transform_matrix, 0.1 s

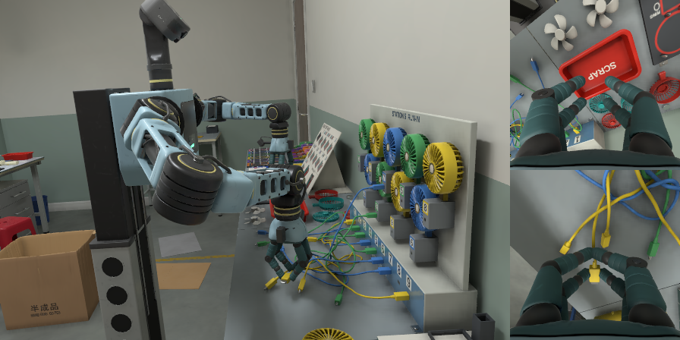R 355 -226 858, 0 0 -100, 90 -43 0, 0, tips 18 -8 127, 19 2 125, -19 12 129, -19 -14 129. L 377 319 964, 0 0 -100, 48 88 0, 26, tips 18 21 131, 19 -21 131, -19 -21 131, -19 21 131. Base. Camera 304 -1063 1288, -2 98 -22, 100 0 -7
right matrix: 0.435 0.901 0.000 0.355 0.901 -0.435 -0.002 -0.226 -0.002 0.001 -1.000 0.858; gripper: 0.000; thumb: 0.018 -0.008 0.127; index: 0.019 0.002 0.125; middle: -0.019 0.012 0.129; ring: -0.019 -0.014 0.129
left matrix: -0.876 0.482 0.003 0.377 0.482 0.876 0.003 0.319 -0.001 0.004 -1.000 0.964; gripper: 0.026; thumb: 0.018 0.021 0.131; index: 0.019 -0.021 0.131; middle: -0.019 -0.021 0.131; ring: -0.019 0.021 0.131
base: 0.000 0.000 0.000

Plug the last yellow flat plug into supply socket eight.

right matrix: -0.145 0.989 -0.002 0.393 0.989 0.145 -0.001 -0.267 -0.001 -0.002 -1.000 0.871; thumb: 0.018 0.015 0.112; index: 0.019 -0.028 0.100; middle: -0.019 -0.030 0.095; ring: -0.019 0.030 0.094
left matrix: -0.876 0.482 0.002 0.377 0.482 0.876 0.003 0.320 -0.001 0.004 -1.000 0.964
